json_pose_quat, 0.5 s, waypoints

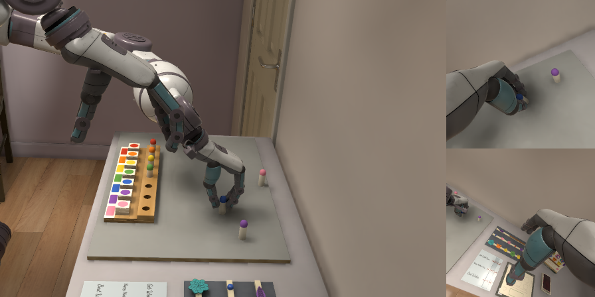R 616 -560 389, 0 0 -100, 100 0 0, 119, tips 21 -14 152, 30 130 154, 6 130 155. L 819 -205 51, 1 0 -100, -96 -26 -1, 10, tips 21 -42 154, 34 -73 154, 9 -71 155. Base. Camera 691 -1272 722, 10 89 -44, 99 -7 8
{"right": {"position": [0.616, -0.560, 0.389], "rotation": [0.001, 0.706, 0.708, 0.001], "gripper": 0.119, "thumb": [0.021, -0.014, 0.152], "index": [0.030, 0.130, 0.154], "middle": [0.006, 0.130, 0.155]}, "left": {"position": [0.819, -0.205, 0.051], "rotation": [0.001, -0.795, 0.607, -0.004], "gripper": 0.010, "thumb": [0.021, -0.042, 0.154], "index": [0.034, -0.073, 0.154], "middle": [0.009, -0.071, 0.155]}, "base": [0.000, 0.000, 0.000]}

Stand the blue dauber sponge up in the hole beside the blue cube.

{"left": {"position": [0.789, -0.192, 0.058], "gripper": 0.000, "thumb": [0.021, -0.052, 0.151], "index": [0.033, -0.068, 0.154], "middle": [0.008, -0.069, 0.154]}}
